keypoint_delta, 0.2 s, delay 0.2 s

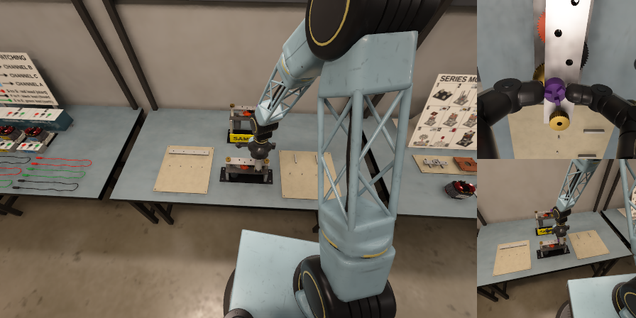R 89 784 523, -1 100 4, 5 -4 100, 19, tips 0 -24 156, 30 94 176, 0 19 159, -30 97 176. Base. Camera 1790, 0 82 57, 100 0 0

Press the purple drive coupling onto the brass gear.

R500501500499499490500499511t500494500i500501500m500505499r500500500 B500500500
